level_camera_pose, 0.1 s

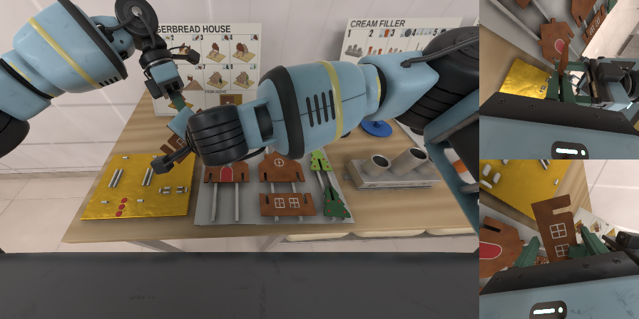R -129 294 281, -48 64 59, -64 -72 26, 80. L -125 268 306, 37 80 -47, 37 -59 -72, 5. Base. Head 0 54. Camera 430, 0 81 59, 100 0 0
R468573320452564559436428526080 L469567327537580453537441428005 B500500500 E500500

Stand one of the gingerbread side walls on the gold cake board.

R469572318452564559436428527080 L469567327537580453537441428000
